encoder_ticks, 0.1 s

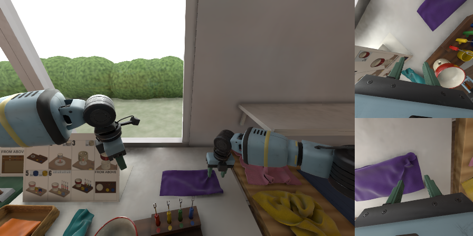R joints 112 31 -104 82 91 -74 51, 567 -188 60, 0 2 -100, -1 -100 -2, 54. L joints 134 43 -104 107 99 -84 4, 497 204 234, 9 0 -100, -84 -54 -8, 48. Torso joints 428. Base. Head 0 29. Camera 193 0 575, 88 0 -48, 0 -100 0
3319,2405,862,2978,3080,1211,2627,54,3574,2542,870,3265,3176,1094,2099,48,428,0,0,2048,2048,2374

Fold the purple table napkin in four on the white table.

3319,2407,862,2981,3078,1212,2629,54,3573,2542,870,3265,3176,1093,2099,48,428,0,0,2048,2050,2374
